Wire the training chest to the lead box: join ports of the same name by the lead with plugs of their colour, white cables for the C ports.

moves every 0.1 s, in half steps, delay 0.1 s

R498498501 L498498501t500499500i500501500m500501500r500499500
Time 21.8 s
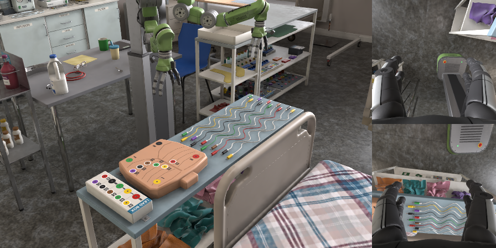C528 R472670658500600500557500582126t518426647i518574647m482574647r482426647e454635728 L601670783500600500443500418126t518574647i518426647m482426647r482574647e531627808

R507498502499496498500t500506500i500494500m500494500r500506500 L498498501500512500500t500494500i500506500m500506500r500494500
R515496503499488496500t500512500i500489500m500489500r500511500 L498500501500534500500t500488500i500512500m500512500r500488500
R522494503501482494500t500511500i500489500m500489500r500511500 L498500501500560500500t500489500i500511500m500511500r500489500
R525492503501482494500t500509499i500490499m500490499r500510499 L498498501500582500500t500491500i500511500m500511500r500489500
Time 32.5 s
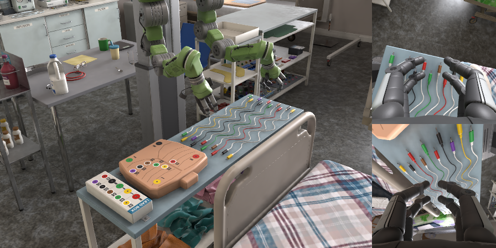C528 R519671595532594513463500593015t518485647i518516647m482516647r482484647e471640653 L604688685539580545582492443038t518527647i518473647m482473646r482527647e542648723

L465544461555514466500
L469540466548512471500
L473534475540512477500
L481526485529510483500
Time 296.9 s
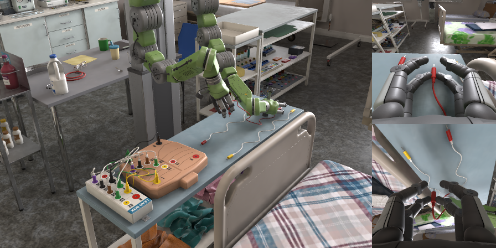C528 R535670591531594514463499593023t518481646i518520647m482509644r482487645e472643638 L610705670565534568573500431023t518519647i518481647m482489644r482511644e540653691

hold
Lm499516493
Lm499516493
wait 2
R502498496e502494496 L500474500494498505500e502502499
R506498488499500498500e506492491 L502448496484496509500e499500508
R508498484 L507442492469492516500
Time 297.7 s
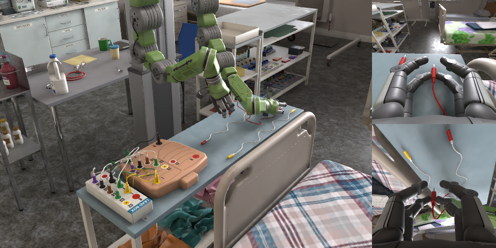C528 R535670591531594514463499593023t518481646i518520647m482509644r482487645e472642638 L610704669564536568573500432023t518519647i518481647m482489645r482511644e540653692

R508498484 L507448490458490524500
R509496483 L509448486449488529500
R510496480 L511450484446486531500
R511498479 L511450484444484532500
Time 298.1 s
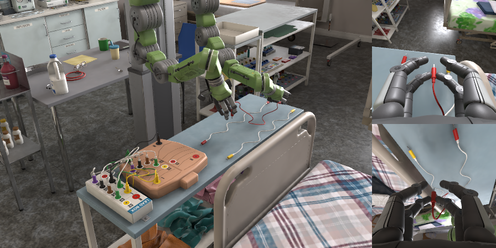C528 R537670586531594514462499593023t518481646i518520647m482509644r482487645e475640634 L611691665548569554579492440023t518519647i518481647m482489645r482511644e543648699

R511498479 L509452483445484534500
R510498480 L509454483445486534500
R507498482 L509456483444486532500
R506498485 L507458482443486534500
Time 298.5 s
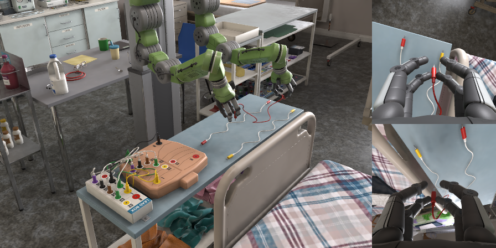C528 R540670581531594514462499593023t518481646i518520647m482509644r482487645e477639631 L613683661525593528587491451023t518519647i518481647m482489645r482511644e548642702

R505496486499500498500 L505458481443486534500
R506496488 L504462482449486532500
R504498489497500500500 L502468483453488528500
R504500492 L502474486461490522500
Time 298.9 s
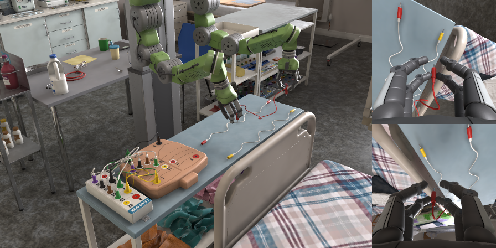C528 R541670577532594513462500593023t518481646i518520647m482509644r482487645e479638627 L614673655498599484594496465023t518519647i518481647m482489645r482511644e556634710

R502498493 L500480490472494516500
R500498497 L498488494484496509500
hold
hold
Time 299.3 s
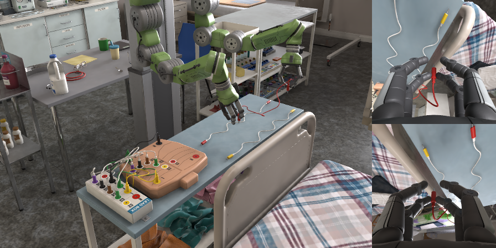C528 R542670576532594513462500593023t518481646i518520647m482509644r482487645e479638627 L614670652489594467595500470023t518519647i518481647m482489645r482511644e557633712

hold
hold
hold
R498498501 L498500501
hold
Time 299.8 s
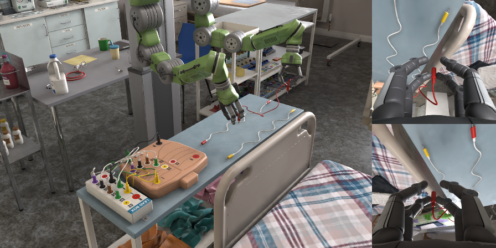C528 R542670576532594512462500593023t518481646i518520647m482509644r482487645e479638627 L614670652489594467595500470023t518519647i518481647m482489645r482511644e557633712

hold
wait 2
B500498500
B500493500
R497498500 B500486500
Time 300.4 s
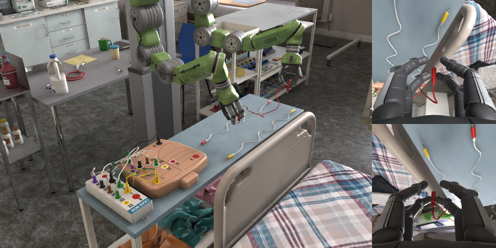C528 R542670576532594512462500593023t518481646i518520647m482509644r482487645e479638626 L613670652489594467595500469023t518519647i518481647m482489645r482511644e556633711

B500479500
R492500496502500499500 B500472500
R492500496 B501465500
L494498499 B501458500
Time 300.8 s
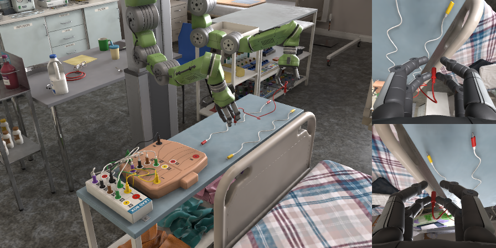C528 R536669570532594512462500593023t518481646i518520647m482509644r482487645e473638620 L608670646489594467595500470023t518519647i518481647m482489645r482511644e551633705

B500453500
B500449500
B501445500
B501442500
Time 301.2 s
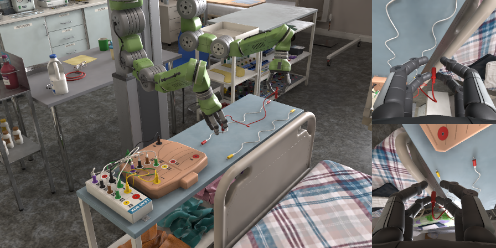C528 R520670552532594513462500593023t518481646i518520647m482509644r482487645e455638600 L592670629489594467595500469023t518519647i518481647m482489645r482511644e533634686

B500439500
B500437500
B501435500
B501435500
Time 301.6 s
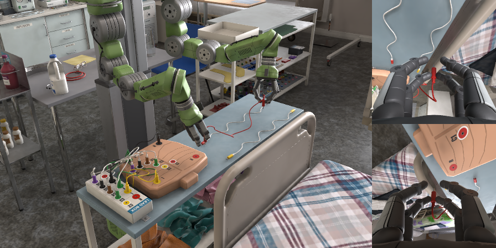C528 R502670532532594513462500593023t518481646i518520647m482509644r482487645e437638580 L573670609489594467595500470023t518519647i518481647m482489645r482511644e514634665

B501436501
B501438501
B500440500
B500443500
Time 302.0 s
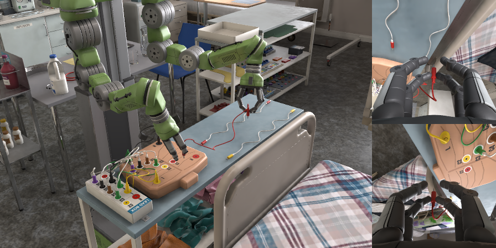C528 R485670513532594513462500593023t518481646i518520647m482509644r482487645e423638564 L557670590489594467595500470023t518519647i518481647m482489645r482511644e500634650

B501447500
B501451500
B500457500
B500462500
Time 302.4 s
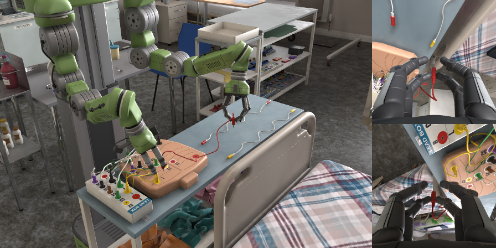C528 R469670496532594513462500593023t518481646i518520647m482509644r482487645e406638546 L540670572489594467595500470023t518519647i518481647m482489645r482511644e484634632

B500469500
B500476500
B500483500
B500490500
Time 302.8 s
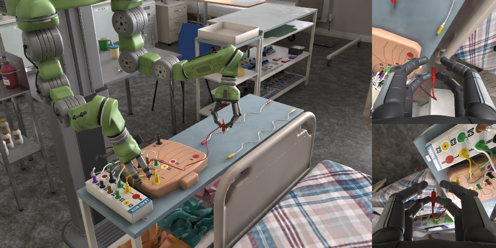C528 R458670485532594513462500593023t518481646i518520647m482509644r482487645e396638535 L530670561489594467595500470023t518519647i518481647m482489645r482511644e473634621

hold
hold
hold
hold
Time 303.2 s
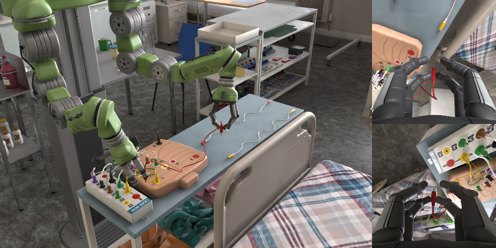C528 R458670484532594513462500593023t518481646i518520647m482509644r482487645e395638534 L529670560489594467595500470023t518519647i518481647m482489645r482511644e473634620

hold
R483506518497510500500 L471498479
R469514536494518499500 L447502460
R455520547496516498500 L425506464
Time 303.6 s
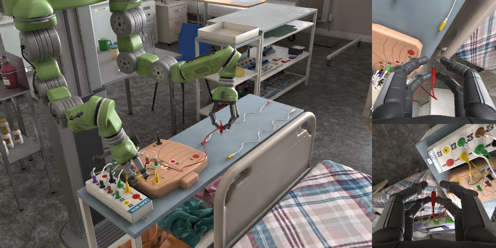C528 R457670485532594511465501594023t518481646i518520647m482509644r482487645e394640536 L527670559489594467595500470023t518519647i518481647m482489645r482511644e472634620

R449526552498510497500 L414510483499500498500
R459544542499506498500 L418526515
R474558525 L433540541500502500500
R488554511 L459554536
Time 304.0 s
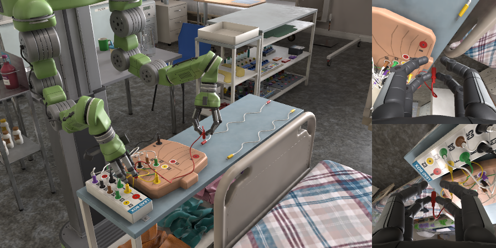C528 R447679495535594505474504596023t518481646i518520647m482509644r482487645e383650551 L508675557491594467595499470023t518519647i518481647m482489645r482511644e456641626

R500540503 L484560515
R503526500 L496550505
R500518500 L500534503
R497510502 L498518501
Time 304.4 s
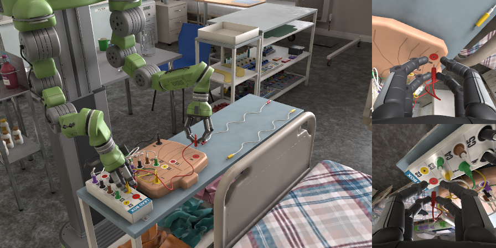C528 R446686496534594506474504596023t518481646i518520647m482509644r482487645e382653552 L505685560490594467595500469023t518519647i518481647m482489645r482511644e453645628

R497506502 L497510502
L497506502
R498502501
R500502500498500501500
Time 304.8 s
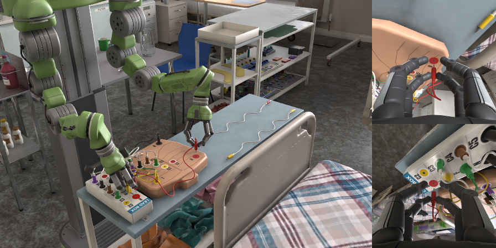C528 R446688496534594506474504596023t518481646i518520647m482509644r482487645e382653552 L505689560490594467595500469023t518519647i518481647m482489645r482511644e453647629

hold
L498500501
hold
hold
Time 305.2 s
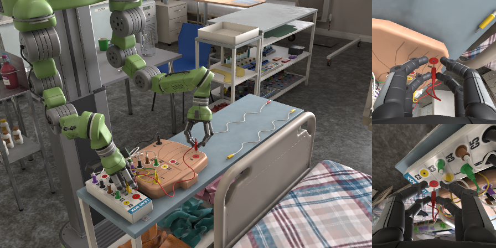C528 R446689496534594505474504596023t518481646i518520647m482509644r482487645e382653552 L505689560490594467595500469023t518519647i518481647m482489645r482511644e453647629

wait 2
L500496500
hold
L498498501
hold
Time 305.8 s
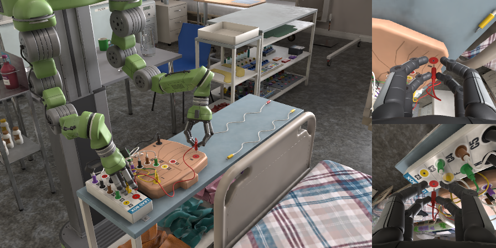C528 R446689496534594505474504596023t518481646i518520647m482509644r482487645e382653552 L505689560490594467595500469023t518519647i518481647m482489645r482511644e453647628

hold
R496506501 L497508500
R494514499502500499500 L497514500
R497516500 L497514500498500501500
R498514501 L500512500
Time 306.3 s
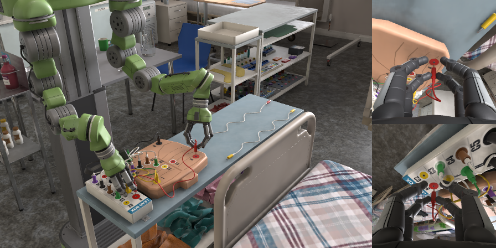C528 R446691496534594506474503596023t518481646i518520647m482509644r482487645e382654552 L504691559489594467595500469023t518519647i518481647m482489645r482511644e453647629

R498512501 L500512500
R498510501 L498510501502500499500
R498510501498500501500 L497508502504500499500
R498510501498500504500 L498508501504500499500
